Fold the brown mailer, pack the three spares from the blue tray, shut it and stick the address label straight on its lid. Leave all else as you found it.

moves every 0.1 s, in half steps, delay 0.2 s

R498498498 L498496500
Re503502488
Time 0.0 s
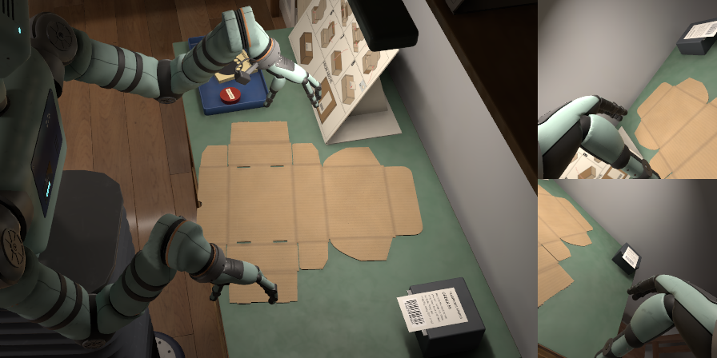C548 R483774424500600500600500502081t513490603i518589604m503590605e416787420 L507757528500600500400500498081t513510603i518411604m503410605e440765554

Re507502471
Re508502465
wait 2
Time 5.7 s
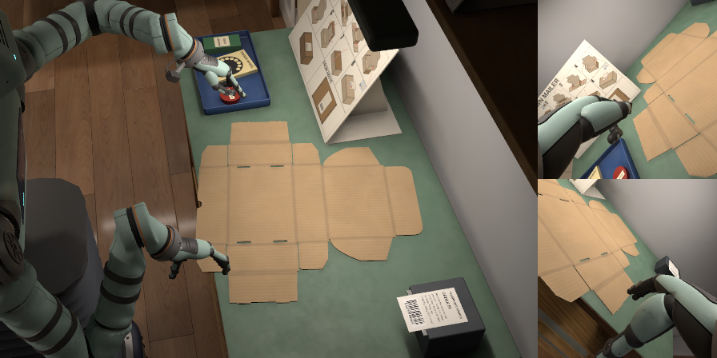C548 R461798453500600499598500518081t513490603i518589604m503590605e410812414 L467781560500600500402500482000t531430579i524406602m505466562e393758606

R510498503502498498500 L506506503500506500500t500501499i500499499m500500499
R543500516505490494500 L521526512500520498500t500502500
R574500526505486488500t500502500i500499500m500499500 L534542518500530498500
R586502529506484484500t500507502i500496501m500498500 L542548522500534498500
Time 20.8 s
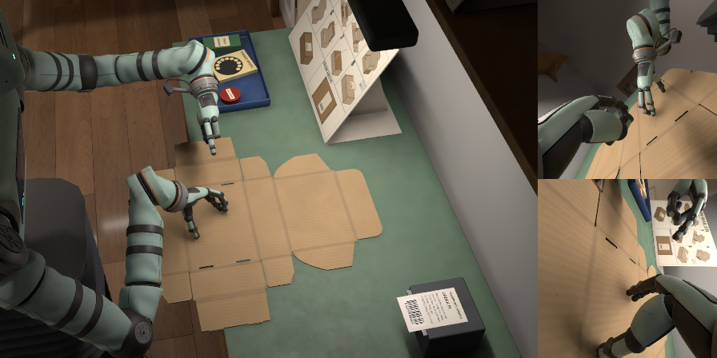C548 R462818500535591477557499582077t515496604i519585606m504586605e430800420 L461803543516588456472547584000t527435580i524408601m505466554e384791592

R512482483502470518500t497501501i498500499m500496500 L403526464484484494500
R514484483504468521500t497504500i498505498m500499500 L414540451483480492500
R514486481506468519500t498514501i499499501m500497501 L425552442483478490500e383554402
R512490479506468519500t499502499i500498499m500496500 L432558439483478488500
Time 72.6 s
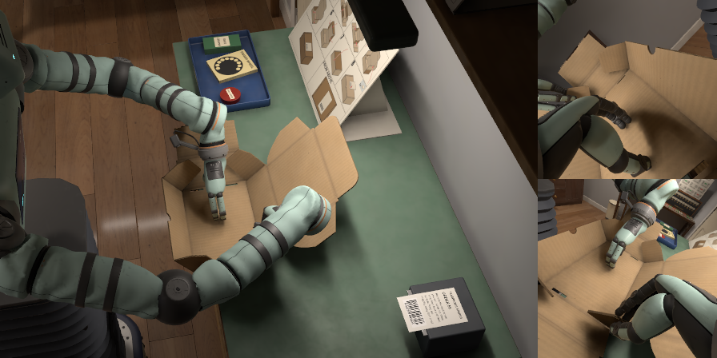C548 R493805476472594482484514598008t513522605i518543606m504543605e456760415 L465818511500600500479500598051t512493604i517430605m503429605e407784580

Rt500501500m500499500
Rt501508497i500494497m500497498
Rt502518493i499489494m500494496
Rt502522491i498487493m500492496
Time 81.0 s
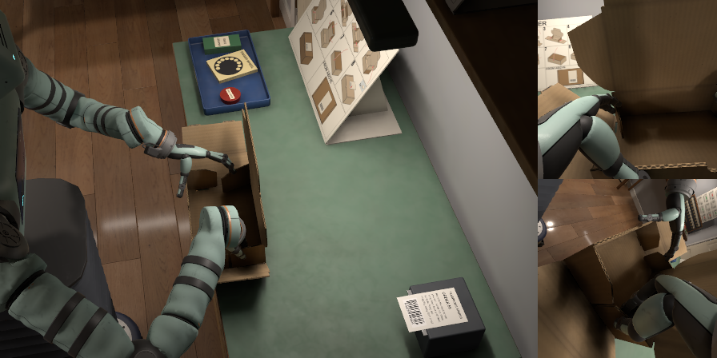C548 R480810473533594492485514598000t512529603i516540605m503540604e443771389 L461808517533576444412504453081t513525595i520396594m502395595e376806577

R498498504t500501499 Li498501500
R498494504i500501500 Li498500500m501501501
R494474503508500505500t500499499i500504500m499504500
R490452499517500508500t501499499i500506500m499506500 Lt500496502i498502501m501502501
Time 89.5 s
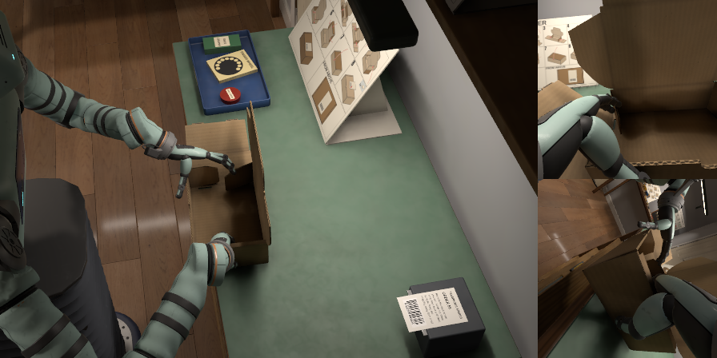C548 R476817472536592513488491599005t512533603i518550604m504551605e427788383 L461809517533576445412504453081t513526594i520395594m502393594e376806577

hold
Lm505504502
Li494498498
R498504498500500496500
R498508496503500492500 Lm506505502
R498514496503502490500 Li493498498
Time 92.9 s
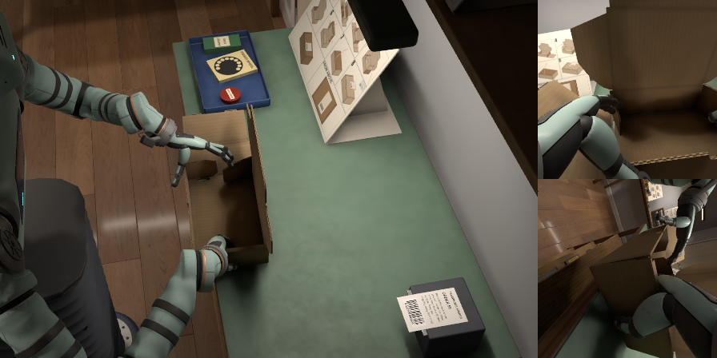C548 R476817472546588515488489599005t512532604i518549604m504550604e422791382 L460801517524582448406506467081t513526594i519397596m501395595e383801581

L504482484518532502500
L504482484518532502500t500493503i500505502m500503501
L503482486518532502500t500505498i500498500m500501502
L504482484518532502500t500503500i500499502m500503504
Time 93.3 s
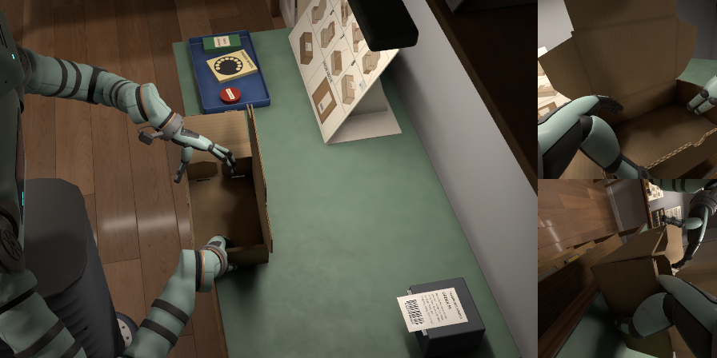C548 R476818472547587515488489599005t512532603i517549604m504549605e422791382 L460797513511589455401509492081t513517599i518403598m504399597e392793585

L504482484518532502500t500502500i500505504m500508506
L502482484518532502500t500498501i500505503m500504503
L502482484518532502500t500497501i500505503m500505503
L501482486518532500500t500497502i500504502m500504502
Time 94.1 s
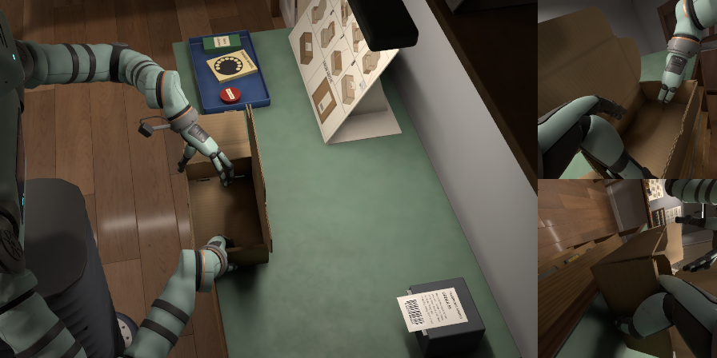C548 R476818472547587515488489599005t512532603i517549604m504549605e422791382 L461790509494598481409503542081t513514602i517410604m504409604e408777586

L489480585486528480500t500501500e419516546
L491482586486526480500t500496501i500504501m500505500e422518534
L494490584486526482500e431518523
L498502580486528482500t500497501m500501500
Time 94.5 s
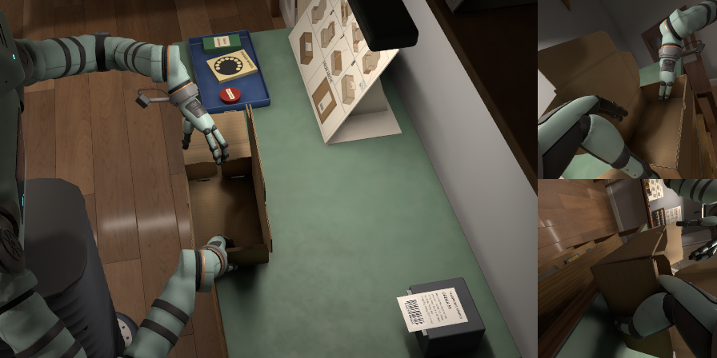C548 R476818472547587515488489599005t512532603i517549604m504549605e422791382 L460786524502597474422517560081t513510603i517413605m504411605e394778596

L502514577484528480500t500494502i500505501m500500501
L505520573484526480500t500499500i500502500m500503500
L505522571486526480500t500497500i500503500
R500506496500500498500 L505524571486528480500t500498499i500502499m500504499
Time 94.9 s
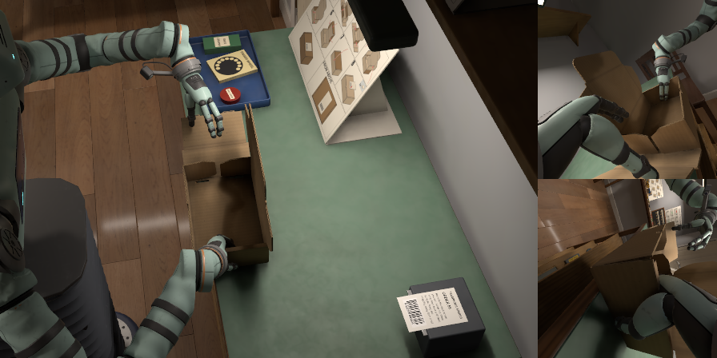C548 R476818472546587515488489599005t512532603i517549604m504549605e422791382 L460786541509592461439536571077t513505605i517417606m504415606e381782600

L506526565486528478500t500497500m500505500
L504530559486528478500t500497500i500503500m500505500
L505540551486528480500t500496500i500504500m500505500
L504550541486526480500i500504500m500504500
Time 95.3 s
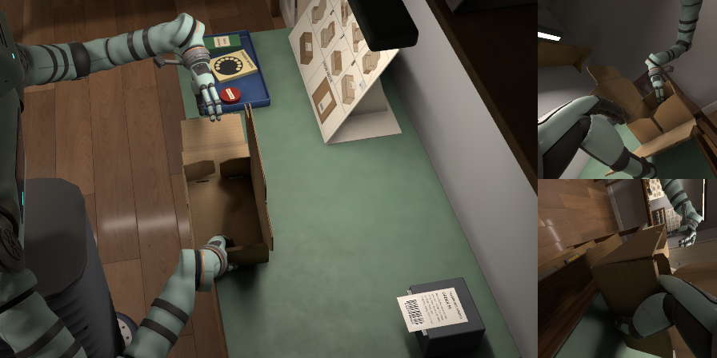C548 R476818472547587515488490599005t512532603i517549604m504549605e422791382 L461791557514584448461553576068t513501605i517421605m504420605e379786598

Rt501510497i500495499m500495498 L502540524491518487500t500497500
R498506498 L501516506498508496500t500499500
Lt500495500i500504500m500502500
Lt500498500i500501500m500501500
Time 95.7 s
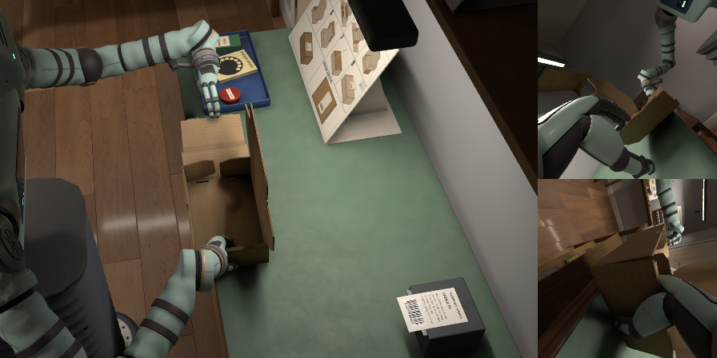C548 R476818472547587515488490599005t512532603i517549604m504549605e422791382 L462800567514576436483565574059t513497605i517425605m504425605e385788594

Lt500497500i500503500m500502500
R500506498498500498500 Lt500501500i500499500m499500500
R500506498492500497500
R500506498490500497500 Lm500499500
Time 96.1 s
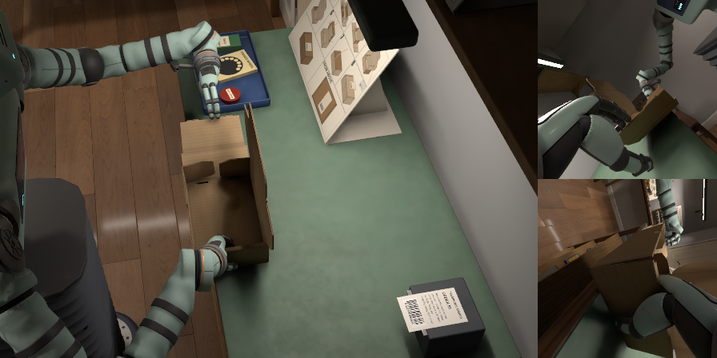C548 R476818472547587515488490599005t511531604i517549604m504549605e422791382 L462801567514576436484565574055t513494605i517427605m504427605e385787594

R500506498490500497500
R500506500490500497500
R500506500490500497500
R500506498492498497500
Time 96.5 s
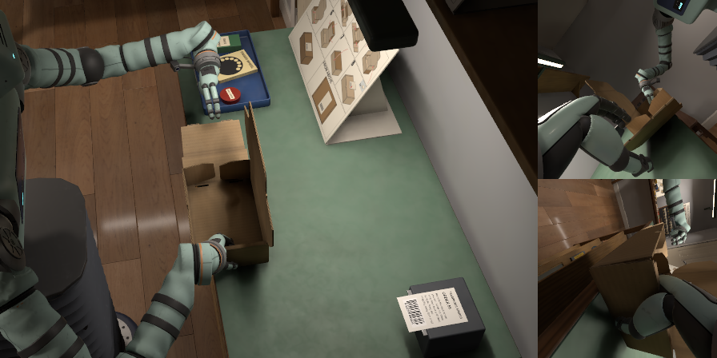C548 R476818472548587509488496599005t511532604i517549605m504549605e424790383 L462801567514576437484565574056t513495605i517427605m503426605e385787594

hold
hold
L495506508498500500500t500498500i500503500m500504500
R500506496 L490518517494500499500t500497500i500505500m500505500
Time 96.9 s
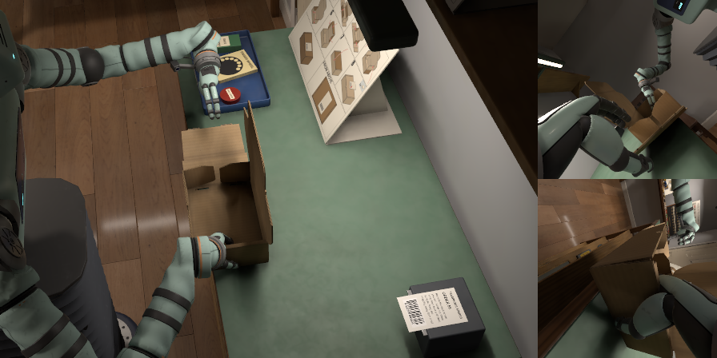C548 R476818472549587505487502599005t511531604i517549605m504549605e426790384 L462801566514576437484565574056t513495605i517427605m504426605e385787594

L490522519492500497500t500497500m500505500
L490522517490500497500t500494500i500505500m500505500
L493522509490500499500t500490500i500505500m500505500e508512485
L498522500492500499500t500490500i500507500m500505500e512518479
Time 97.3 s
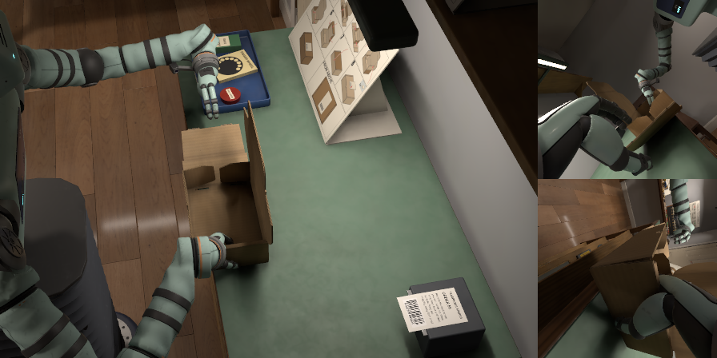C548 R476818472549587505487502599005t511531604i517549605m504549605e426790384 L461804570515573434484568572050t513493605i517431605m504431605e385788594

L501524492494500497500t500491500m500505500e512518479
L501524486494500497500t500496500i500505500m500505500e510516477
L503518474496500500500t500497500i500504500m500505500e509520473
L506508462t500498499i500502500m500501500
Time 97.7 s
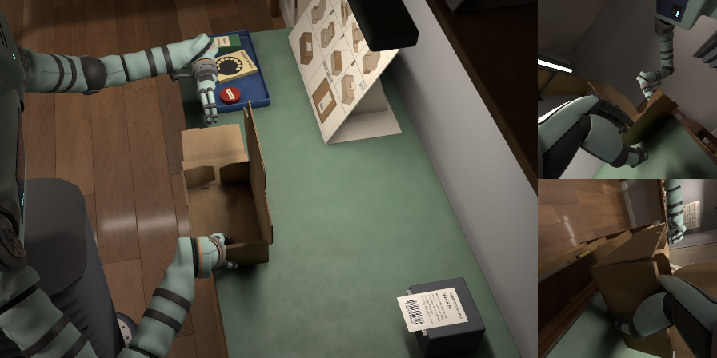C548 R476818472549587505487502599005t511531604i517549605m504549605e426790384 L460810570516568429485573567033t513483605i517438605m504437605e386792590

L506486460504502500500t500499499m500499500
L506466460508502501500t499502500i500498500
Rt503512496i500498499m500497498 L506460460510502503500t499507500i501494500m500491501
L506458462510502503500t500504500i501497500m500495501
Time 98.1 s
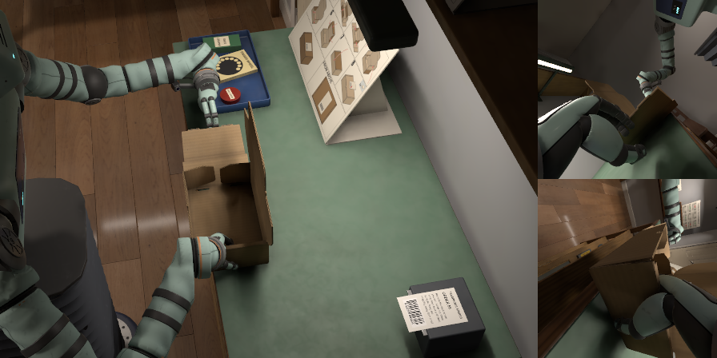C548 R476818472549587505487502599005t511530604i517547604m504548605e426790384 L461811565516567428486574566025t513480604i517441605m504444604e387795586

L506462464510502503500t500507500i500494500m500490501
L505468466510502503500t500502500i500498500m500494501
L505470466508500501500t500507500i500494500m500489501
L504472464508500501500t500502500i500498500m500493501
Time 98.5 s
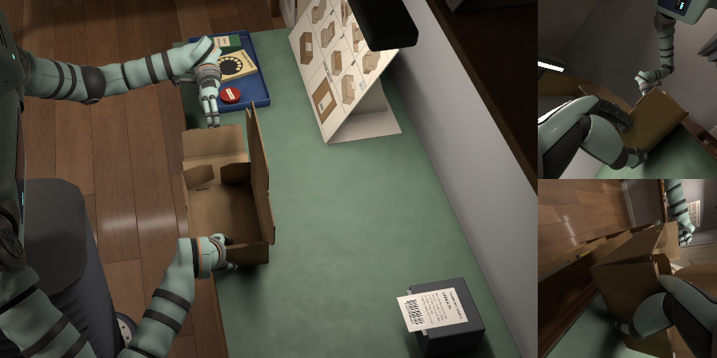C548 R476818472549587505487502599005t511531604i517548604m504549604e426790384 L462802557514572432485569571036t513485604i518436605m504437605e386795586

L504476456510500503500t500506500i500494500m500489500
L507478446508500503500t500506500i500494500m500489499
L510480441508500501500
Rt502513495m500498499 L510484439510500501500m500493499
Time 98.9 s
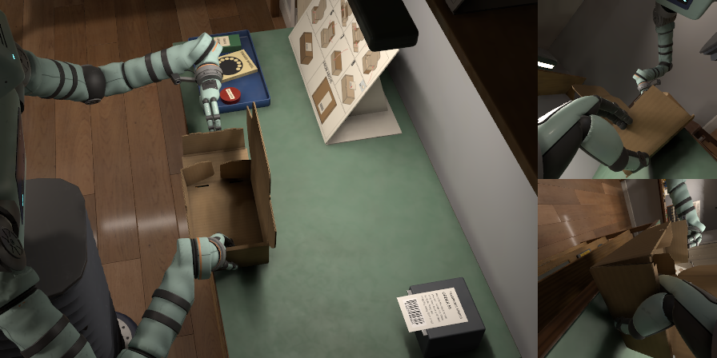C548 R476818472549587505487502599005t512530604i517548604m504548604e426790384 L464797549513577438484564575047t512490604i518431606m504429606e388795586

L508492442512500501500m500502500
L508502444514500503500m500506501e522504478
L509506447516500504500e524504476
L509508449520500504500t501497500
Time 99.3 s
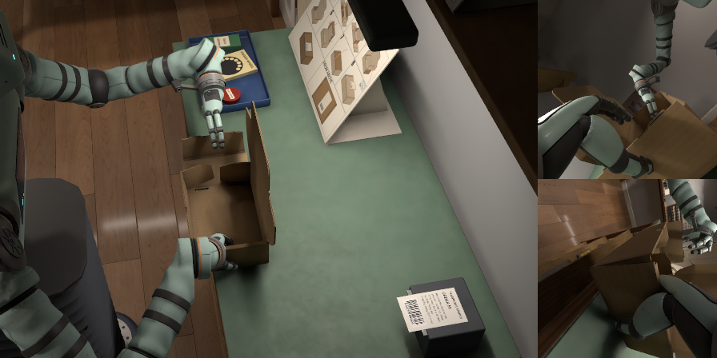C548 R476818472549587505487502599005t511531604i517548604m504549604e426790384 L466795537512582444484557580061t512497604i518426606m504420605e391795583

L506514456524500504500t501496500
L503522468528500505500t501495501
L502532480528500505500
L501538490528500505500t501496501
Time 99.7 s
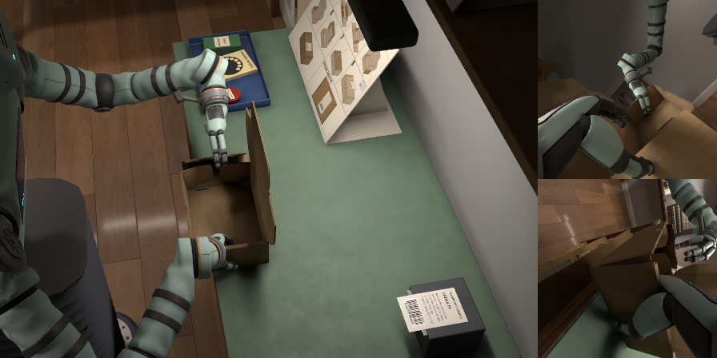C548 R476818472549587504487502599005t511531604i517548604m504549604e426790384 L468798526508590457482544588059t512498604i518426605m504426606e396795579

L500548500523500506500t501496500
L500554504518500506500t501495500i500502500m500503500
L498532504514500503500t500496500i500503500m500504500
L498516504512500501500i500502500m500501500
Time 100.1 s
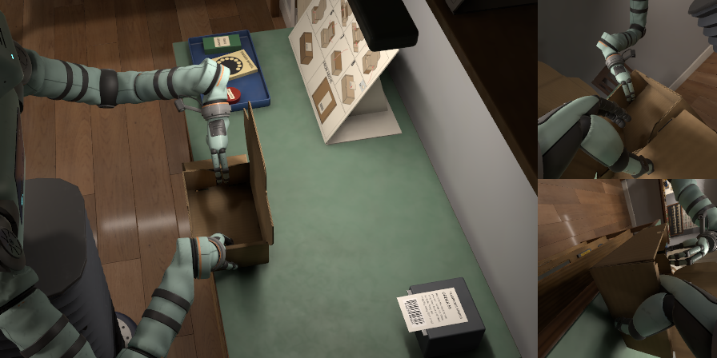C548 R476818472549587504488502599005t511531604i517548604m504549604e426790384 L468806525504597477481523595057t513496605i518426605m504426606e400792579

L500508502510500501500t501486499i500509499m500505499
L500506502510500501500t501480498i499513499m500507499
L500506502512500501500t502472494i499518497m500511498
L502508500512502503500t502474493i500517497m500512498
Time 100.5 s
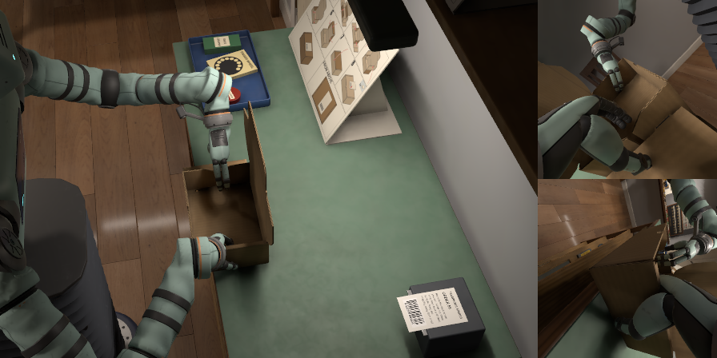C548 R476818472549587504488502599005t511531604i517548604m504549604e426790384 L468811526502599487480513597049t513491605i518431605m504429605e400792579

L502506500510502503500t502478492i500515496m500512498
L500506500512500501500t501488496m500509499
L500506502512500501500t501491496i500508497m500507498e509498493
L500506504512500503500t500497499i500505498m500503499
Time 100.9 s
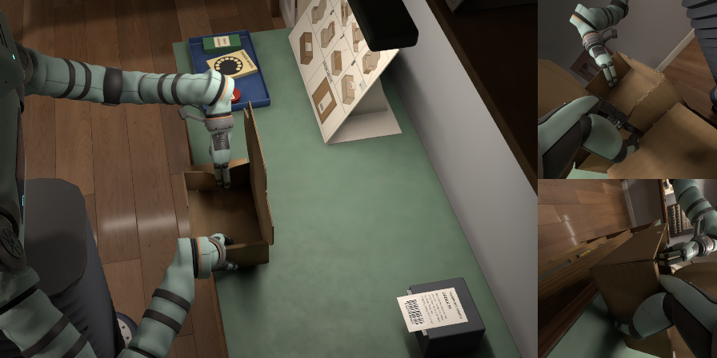C548 R476818472549587504488502599005t511531604i517548604m504549604e426790384 L468813526500600496481504598003t515463599i517451602m504443603e402790579

L502506504512500503500t501495498i499507497m500503499
L502506504512502501500
L502506504t501490496i499512496m500508499
hold
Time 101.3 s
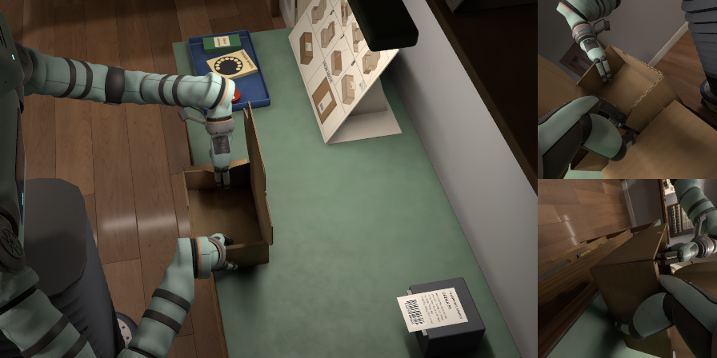C548 R476818472549587504488502599005t511531603i517548604m504549604e426790384 L468814527499600505482495598000t515459597i518452602m504448602e404789579

Lt502489495i500513495m500509498
L502504504t502487494i500514494
Lm501510497
Lt502487494i498511496
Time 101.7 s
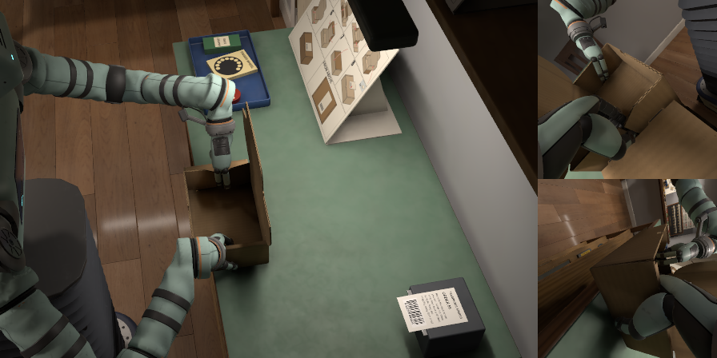C548 R476818472549587504488502599005t511531603i517548604m504549604e426790384 L468814527499600508482492598000t514458598i517456602m503449603e405788579

R500506500500500500500 Li496509496m501512496
Lt502486493
Li497511495m500513496
Li499513494
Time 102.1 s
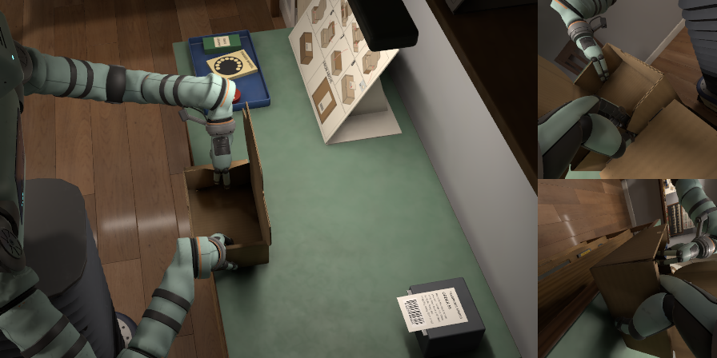C548 R476818472549587504488502599005t511531603i517548604m504549604e426790385 L468814527499600508482492598000t513458599i520458602m504448604e405788579

Lt505487494i501512495m500512496
L502504504t505491496i501508496m501511496
L499502506t502495498i499503498m501508497
L499500506t500498499i499501499m500503499
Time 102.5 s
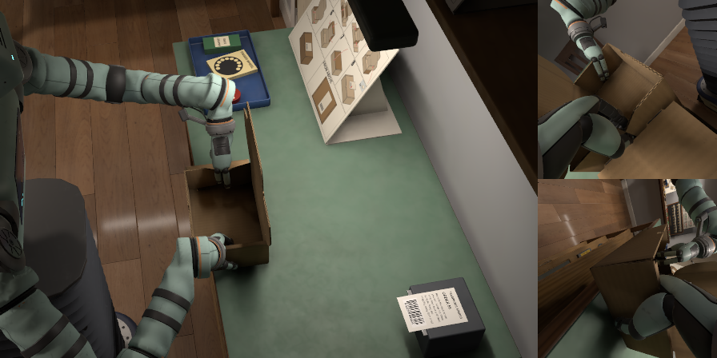C548 R476818472549587504488502599005t511531603i517548604m504549604e426790385 L468814527499600508482492598000t511458599i518460602m503448605e405788579

L499498506t499500500i499500500m499500500
L499486508498498500500t500501500i499500500m500499500
L499470510494498499500t500503500i500499500
L495452508492500499500t500503500i500499499m500499499
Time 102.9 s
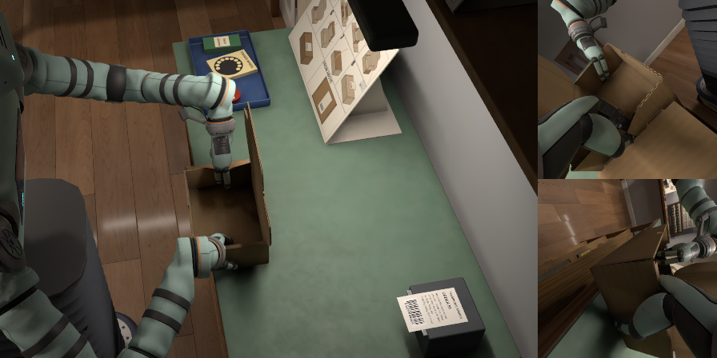C548 R476818472549587504488502599005t511531603i517548604m504549604e426790385 L468814527499600508482492598000t511458599i518457603m503447606e405788579

L494438503492500499500t501503500i500498499m500499499
L492424501492500499500
L488418499492500499500t501507503i500495501m501500500e512466517
L490446499t502510504i500494502m500502500e507480507
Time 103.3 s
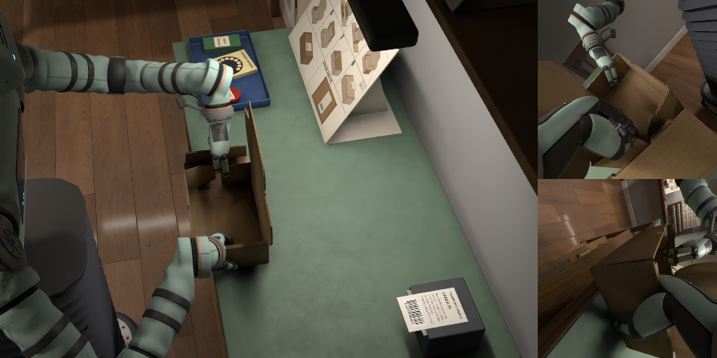C548 R476818472549587504488502599005t511531603i517548604m504549604e426790384 L467805529500600503482497598000t510460599i518456603m503445605e406784583

Lt502510504i500494502m500502500e504494500
Lt502507502
Lt501505502i500498501
L500498500500498500500t501506501i500496500m500497500
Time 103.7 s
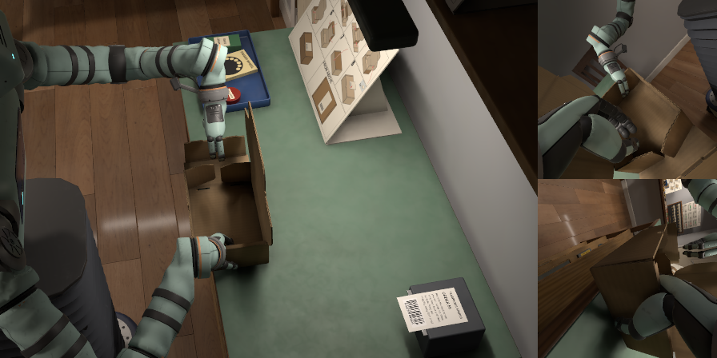C548 R476818472549587504488502599005t511531603i517548604m504549604e426790384 L466793529500600500482500598009t511470603i518449604m503446605e407779586

L500498502500484500500t500506500i500495500m500496500
L500500504500470500500t500503500i500497500m500498500
L498500504500466500500t500506500i500494500m500495500
L498500504500464500500t500503500i500497500m500497500
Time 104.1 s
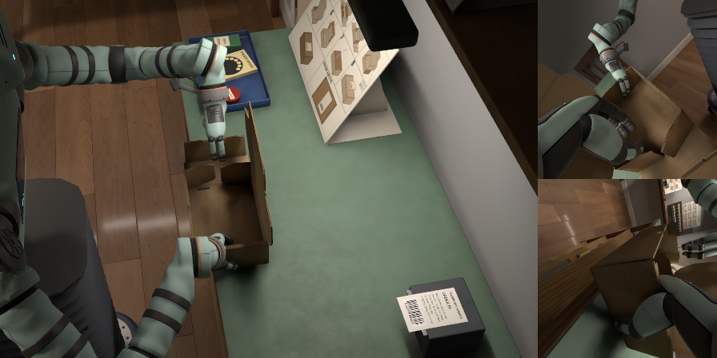C548 R476818472549587504488502599005t511531603i517548604m504549604e426790384 L466793529500600500476500597019t513476604i518445605m503444605e406779586

L498500504500464500500t500508500i500493500m500493500
L498498504500464500500t500503500i500498500m500497500e485512505
L498500504500464500500t500507500i500493500m500493500
L498500504500464500500t500503500i500497500m500498500
